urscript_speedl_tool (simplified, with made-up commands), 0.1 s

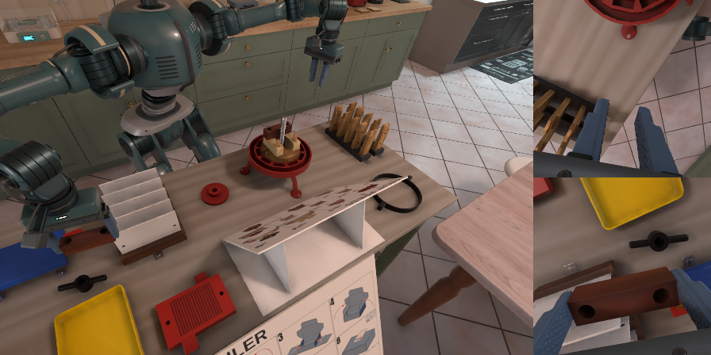R -345 504 295, -1 100 -1, -92 -1 -39, 93. L 190 392 849, -2 100 0, -74 -2 67, 27. Base. Camera 677, 4 71 70, 100 -6 0

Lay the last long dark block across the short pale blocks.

right: speedl(in_tool([-0.102, -0.222, -0.072, -0.01, 0.02, -0.22]), a=5)
right: rq_move(63)
left: speedl(in_tool([0.000, 0.000, 0.000, 0.00, 0.00, 0.00]), a=5)
left: rq_move(192)
set_base([0.000, 0.000, 0.00])
